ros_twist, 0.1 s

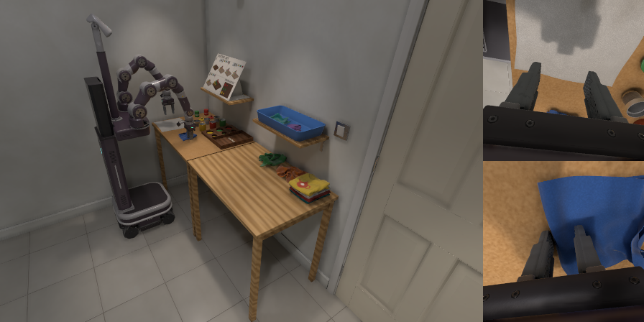R 440 -143 13, 0 5 -100, -9 99 5, 30. L 392 172 133, -1 -4 -100, 100 0 -1, 58. Base. Camera -306 -2020 951, 48 72 -50, 84 -54 2

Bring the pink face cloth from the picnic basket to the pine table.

right_twist: {linear: {x: 0.000, y: 0.004, z: 0.010}, angular: {x: 0.00, y: 0.00, z: 0.00}}
right_gripper: {position: 0.026}
left_twist: {linear: {x: 0.000, y: 0.000, z: 0.000}, angular: {x: 0.00, y: 0.00, z: 0.00}}
left_gripper: {position: 0.058}
cmd_vel: {linear: {x: 0.000, y: 0.000}, angular: {z: 0.00}}
